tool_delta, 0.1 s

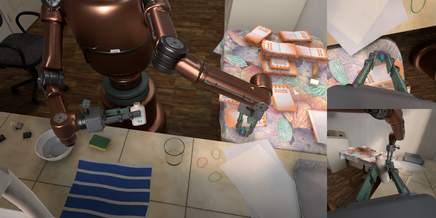R -123 741 621, 96 5 26, 26 -36 -89, 29. L 341 895 641, 0 100 0, -82 0 57, 31. Camera 925, -1 76 65, 100 1 0

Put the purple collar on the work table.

R500500500500500500494 L500500502500500500519
